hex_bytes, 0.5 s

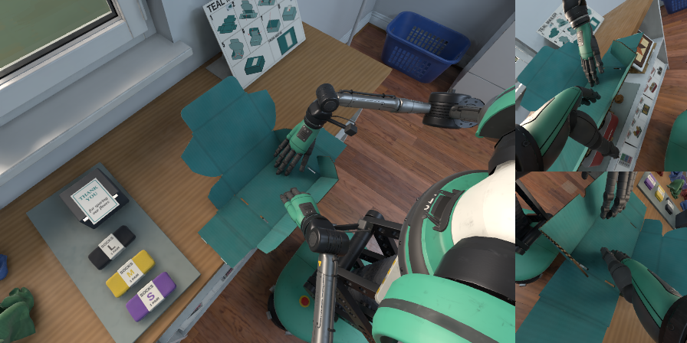R 177 747 460, 19 95 23, -68 30 -67, 31, tips 56 104 74, 27 142 98, 4 158 96, -17 145 97, -40 123 85. L 144 724 238, -4 100 7, 21 7 -97, 96, tips 15 12 123, 21 -106 124, 4 -107 126, -13 -107 122, -28 -105 102. Base. Camera 1545, 3 89 46, 100 -3 0

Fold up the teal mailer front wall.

800800800800800800D4D8008008008008127FC7FD7E081280080080080080080079E6858418AE7F37CE000800800800800800800800800800800800800800800800800800800
